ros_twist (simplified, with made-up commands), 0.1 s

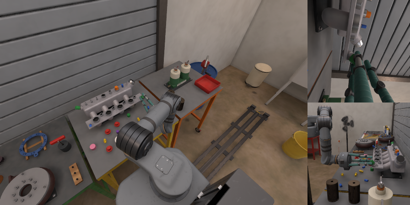R 599 -241 975, 99 -9 5, 5 82 58, 29. Base. Camera 1 121 1716, 52 -40 -76, -61 -79 0

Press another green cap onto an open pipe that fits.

twist: {linear: {x: 0.000, y: 0.000, z: 0.000}, angular: {x: 0.00, y: 0.00, z: 0.00}}
gripper: {position: 0.042}
cmd_vel: {linear: {x: 0.000, y: 0.000}, angular: {z: 0.00}}
